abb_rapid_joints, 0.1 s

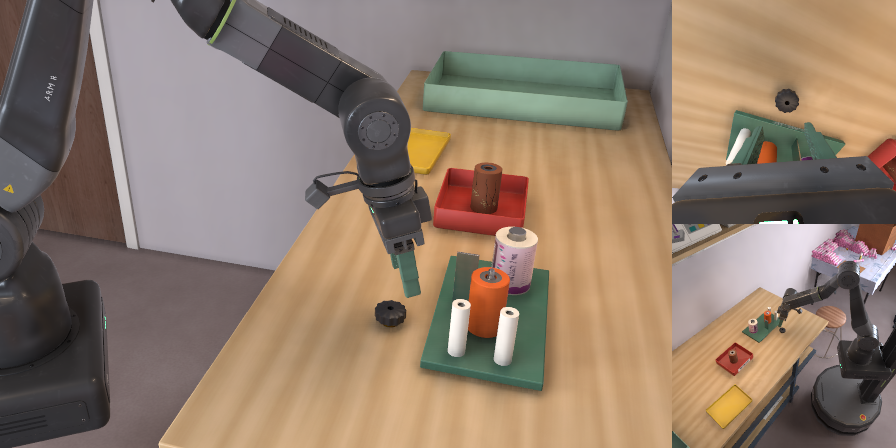R joints 11 35 87 1 45 -3, 571 -161 867, 22 -2 -98, 15 99 1, 57. Torso joints 361. Base. Camera 253 -861 1372, 26 83 -49, 95 -30 0
MoveAbsJ [10.9,35.2,87.2,1.4,45.0,-3.3], vmax, fine, tool0;
g_MoveTo 57.5;
Set_torso [361.5];
Set_base [0.0,0.0,0.0];

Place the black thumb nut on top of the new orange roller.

MoveAbsJ [9.6,38.6,84.2,0.0,54.3,-0.3], vmax, fine, tool0;
Set_base [0.0,0.1,0.0];
